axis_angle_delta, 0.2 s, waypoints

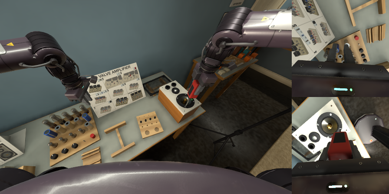R 468 -253 1139, 0 1 -100, -100 -3 0, 42. L 426 302 1091, 0 0 -100, -100 0 0, 18. Base. Head 0 52. Camera 128 1 1509, 62 0 -79, 0 -100 0

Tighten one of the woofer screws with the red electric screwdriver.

right position: 0.0 0.0 -0.6; rotation: 0.31 -0.22 -0.92 1.3; gripper: 3.2
left position: 0.1 0.0 0.0; rotation: 0.69 -0.36 0.63 0.4
base: 0.0 0.0 0.0
head: -0.2 -0.1
